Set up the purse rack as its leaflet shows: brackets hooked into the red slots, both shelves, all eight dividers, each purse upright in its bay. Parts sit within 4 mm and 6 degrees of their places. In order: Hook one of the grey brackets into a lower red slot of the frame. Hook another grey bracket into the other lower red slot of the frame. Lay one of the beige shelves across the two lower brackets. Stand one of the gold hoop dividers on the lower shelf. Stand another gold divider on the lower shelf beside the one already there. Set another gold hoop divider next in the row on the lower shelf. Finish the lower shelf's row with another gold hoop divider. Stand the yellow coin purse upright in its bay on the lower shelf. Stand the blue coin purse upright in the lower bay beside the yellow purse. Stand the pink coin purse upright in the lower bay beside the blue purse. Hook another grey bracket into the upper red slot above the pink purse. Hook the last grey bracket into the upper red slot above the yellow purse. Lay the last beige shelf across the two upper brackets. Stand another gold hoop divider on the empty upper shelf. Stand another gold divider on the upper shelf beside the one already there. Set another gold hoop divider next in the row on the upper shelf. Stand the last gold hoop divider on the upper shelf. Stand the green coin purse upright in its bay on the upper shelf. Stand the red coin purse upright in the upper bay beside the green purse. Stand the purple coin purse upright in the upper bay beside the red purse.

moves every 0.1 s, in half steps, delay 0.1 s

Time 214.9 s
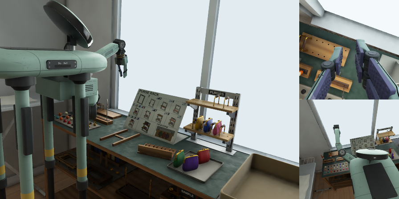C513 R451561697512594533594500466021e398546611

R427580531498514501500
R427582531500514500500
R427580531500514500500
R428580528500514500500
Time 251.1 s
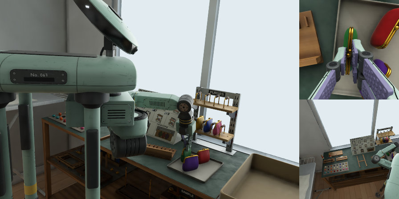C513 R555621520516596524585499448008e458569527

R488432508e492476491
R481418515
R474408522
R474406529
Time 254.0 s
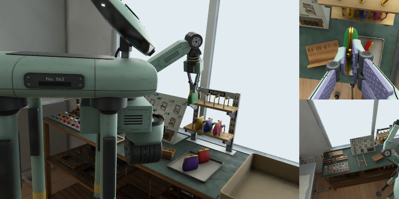C513 R560550538515596525585500447008e480547511

hold
hold
hold
hold
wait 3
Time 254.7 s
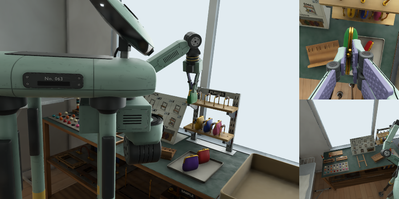C513 R559550538515596525585500447008e480547511

hold
R502510503
R507522507
R511538514e487502499
R514548517e483500496
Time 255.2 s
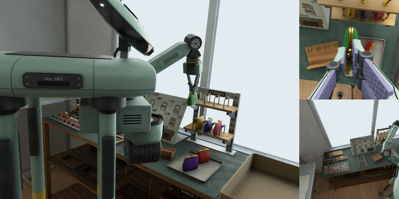C513 R560553539515596525585500447008e480548512

R509540513
R508528509
R503514505
hold
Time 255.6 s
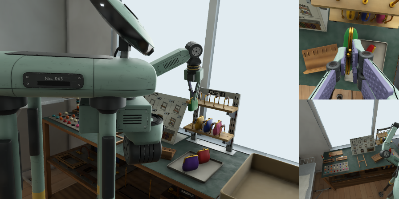C513 R562561542515596525585500447008e478550512

hold
hold
R502498499
R506498494500502500500 B500500502
R513500487 B500500507
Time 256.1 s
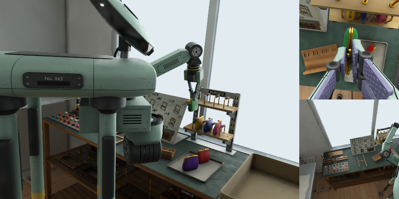C513 R563561542515596525585500447008e478550512

R520500480500504500500 B500500512
R527500475500506500500 B500500515
R531500470500508500500 B499500518
R532500468500508500500 B499500520
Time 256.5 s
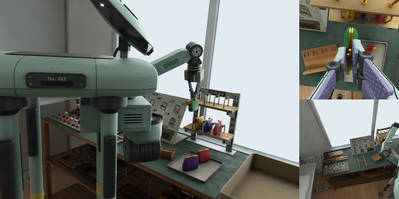C513 R563561542515596525585500447008e477549513

R532500468500508500500 B500500520
R533500469500508500500 B500500519
R529500474499506498500 B500500516
R519498478499504498500 B500500512
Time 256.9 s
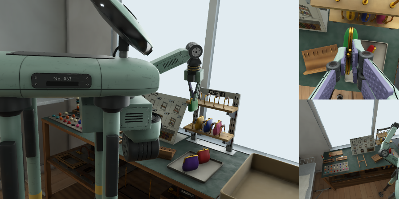C513 R563561542515596525585501447008e476548516

R512498485500504500500 B500500508
hold
hold
R500500500
hold
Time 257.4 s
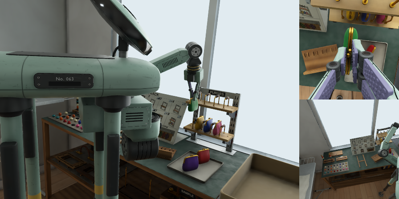C513 R562561542515596525585500447008e475548517

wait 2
R502494503e507504503
R504486509e516504506
R508474516e524496504
R514464525e537494505
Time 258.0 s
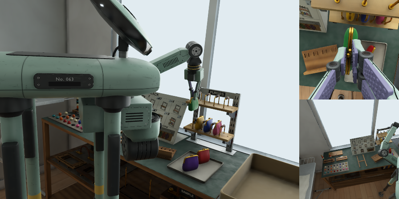C513 R563560543515596525585500447008e477548518

R520454535e550490503
R524450541503502501500e558486501
R530450547504502502500e567480497
R535454547505502504500e570474490
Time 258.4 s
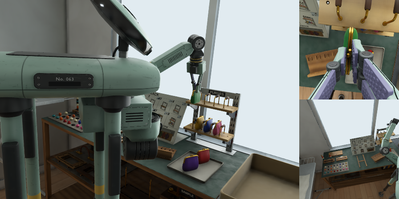C513 R567551550515596525584500446008e487546518

R537460545505502504500e566468484
R531468540504502502500e552464478
R520476527504502502500e536472482
R514484517
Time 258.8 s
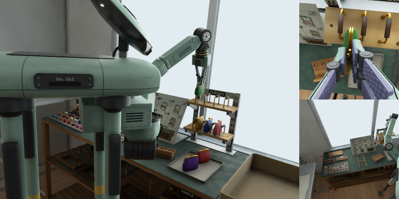C513 R574542560513596526584503445008e501540515

R508492509
R502498503
hold
hold
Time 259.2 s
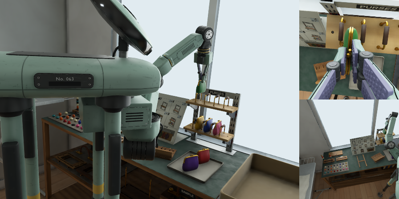C513 R576540562512596527583505445008e505538514

R504506507
R510514512
R517526520502498499500
R522536524
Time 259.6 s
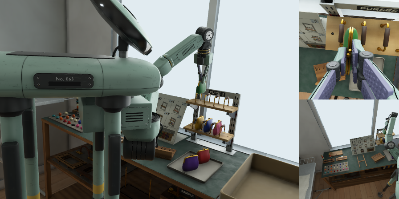C513 R576541563513595527583505445008e505538514

R522544524
R517548520
R510542512
R504534507
